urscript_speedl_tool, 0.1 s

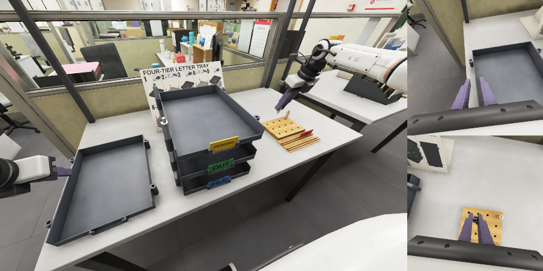R 365 333 591, -11 95 29, 92 -1 38, 14. L -449 378 248, -23 81 54, 92 0 39, 28. Base. Head -21 41. Camera 457, 0 66 75, 100 0 0

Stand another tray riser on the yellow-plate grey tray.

speedl(in_tool([0.104, -0.223, -0.108, 0.00, 0.00, 0.00]), a=5) # right
rq_move(254) # right
speedl(in_tool([0.000, 0.000, 0.000, 0.00, 0.00, 0.00]), a=5) # left
rq_move(200) # left
set_base([0.000, 0.000, 0.00])
set_head([0.00, 0.00])
